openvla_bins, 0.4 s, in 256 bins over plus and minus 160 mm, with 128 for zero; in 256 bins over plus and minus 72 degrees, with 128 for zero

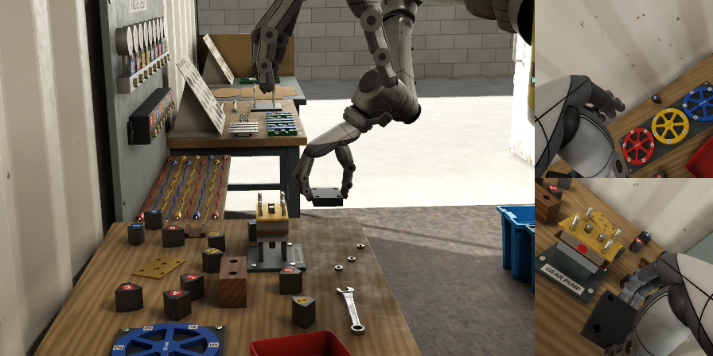R 118 30 1450, 1 97 25, -100 2 -2, 53, tips 13 15 134, 25 84 135, 7 84 135, -11 84 131. L 61 -104 727, 2 97 25, 100 -3 1, 104, tips 9 10 133, 25 -112 135, 6 -113 135, -11 -113 131. Base. Camera 1349, -2 -97 -25

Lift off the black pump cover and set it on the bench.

130 179 142 128 128 128 94 128 128 128 128 128 128 128 128 128 128 128 128 128 128 129 128 128 128 255 128 128 128 128 128 128 128 128 128 128 128 128 128 128 128
